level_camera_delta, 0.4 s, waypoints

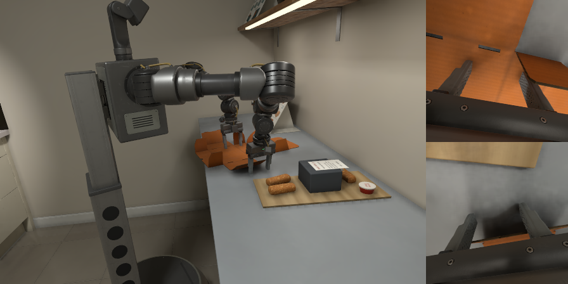R 159 471 1022, -6 99 16, -94 0 -34, 70. L 73 474 1353, 3 100 -8, 94 0 34, 78. Base. Camera 490, -2 31 95, 100 8 0

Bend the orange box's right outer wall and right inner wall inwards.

R487500537500500500500 L500511501500500500500 B500500500
